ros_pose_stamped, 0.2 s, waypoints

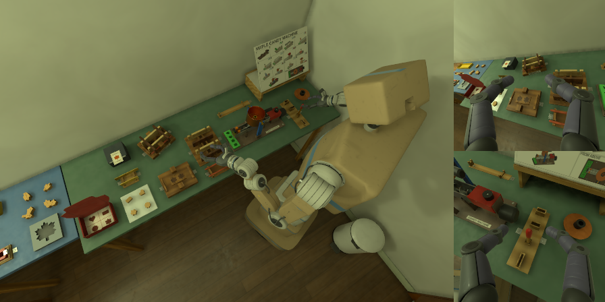R 326 -398 172, 75 4 -66, 6 -100 0, 62, tips 0 -43 146, 0 35 147. L 481 339 364, 92 10 -37, -1 -96 -28, 51, tips 0 34 145, 0 -33 146. Base. Camera 101 634 1303, 29 -34 -89, -74 -67 1
right_pose: {position: {x: 0.3264, y: -0.3979, z: 0.1717}, orientation: {x: -0.911, y: -0.026, z: -0.411, w: 0.012}}
right_gripper: {position: 0.0619}
right_thumb: {thumb_x: 0.0000, thumb_y: -0.0430, thumb_z: 0.1462}
right_index: {index_x: 0.0000, index_y: 0.0355, index_z: 0.1467}
left_pose: {position: {x: 0.4812, y: 0.3389, z: 0.3639}, orientation: {x: -0.823, y: 0.082, z: -0.550, w: 0.114}}
left_gripper: {position: 0.0509}
left_thumb: {thumb_x: 0.0000, thumb_y: 0.0340, thumb_z: 0.1454}
left_index: {index_x: 0.0000, index_y: -0.0335, index_z: 0.1464}
base: {forward: 0.0000, left: 0.0000, turn_left: 0.000}

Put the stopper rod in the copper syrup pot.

right_pose: {position: {x: 0.3129, y: -0.4027, z: 0.1684}, orientation: {x: -0.906, y: -0.058, z: -0.419, w: 0.027}}
right_gripper: {position: 0.0533}
right_thumb: {thumb_x: 0.0000, thumb_y: -0.0378, thumb_z: 0.1462}
right_index: {index_x: 0.0000, index_y: 0.0314, index_z: 0.1462}
left_pose: {position: {x: 0.4811, y: 0.3387, z: 0.3640}, orientation: {x: -0.823, y: 0.082, z: -0.550, w: 0.115}}
left_gripper: {position: 0.0511}
left_index: {index_x: 0.0000, index_y: -0.0336, index_z: 0.1464}
base: {forward: 0.0000, left: -0.0001, turn_left: 0.000}
